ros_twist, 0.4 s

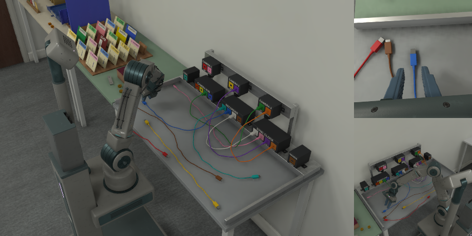R 411 366 60, -3 49 -87, 100 5 0, 29. Base. Camera -366 -1210 1279, 41 67 -62, 84 -54 -2

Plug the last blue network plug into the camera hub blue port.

twist: {linear: {x: 0.000, y: 0.010, z: -0.013}, angular: {x: 0.00, y: 0.00, z: -0.01}}
gripper: {position: 0.029}
cmd_vel: {linear: {x: 0.000, y: 0.000}, angular: {z: 0.000}}
